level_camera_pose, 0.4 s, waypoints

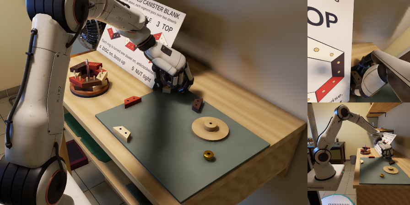R 75 628 1011, 4 99 15, 97 0 -25, 57, tips 21 27 177, 34 105 178, 9 106 178, -14 57 94, -30 56 84. Base. Camera 661, 1 57 82, 100 -2 0
R519657503504599515597500475057t500500500i500500500m500500500r500500500l500500500 B500500500

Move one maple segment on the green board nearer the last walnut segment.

R519657503504599515597500475038t500512500i500490500m500489500r500501500
